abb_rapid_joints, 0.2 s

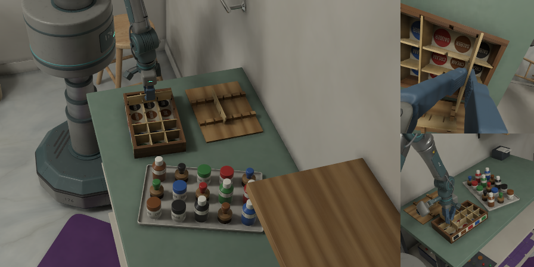R joints 38 44 112 7 24 -72, 434 -296 72, 3 4 -100, -46 89 2, 3. Torso joints 277. Base. Camera 953 -1712 1432, -16 68 -72, 96 26 4
MoveAbsJ [37.7,43.8,112.5,7.1,23.6,-71.8], vmax, fine, tool0;
g_MoveTo 2.7;
Set_torso [277.0];
Set_base [0.0,0.0,0.0];

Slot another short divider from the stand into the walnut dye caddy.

MoveAbsJ [37.6,45.2,112.2,7.5,22.4,-72.2], vmax, fine, tool0;
g_MoveTo 0.0;
Set_base [0.1,0.1,0.0];
